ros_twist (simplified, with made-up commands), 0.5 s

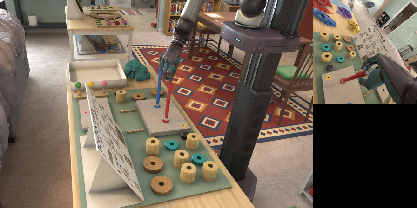R 456 73 283, 1 -1 -100, 75 66 0, 26, tips 15 26 124, 24 68 126, 6 67 125, -10 40 66, -21 39 60. Base. Camera 881 1063 773, -30 -80 -51, -95 31 8

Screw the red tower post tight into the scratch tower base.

twist: {linear: {x: 0.000, y: 0.001, z: 0.000}, angular: {x: 0.00, y: 0.00, z: 2.13}}
gripper: {position: 0.026}
thumb: {thumb_x: 0.000, thumb_y: 0.000, thumb_z: 0.000}
index: {index_x: 0.000, index_y: 0.000, index_z: 0.000}
middle: {middle_x: 0.000, middle_y: 0.000, middle_z: 0.000}
ring: {ring_x: 0.000, ring_y: 0.000, ring_z: 0.000}
little: {little_x: 0.000, little_y: 0.000, little_z: 0.000}
cmd_vel: {linear: {x: 0.000, y: 0.000}, angular: {z: 0.000}}
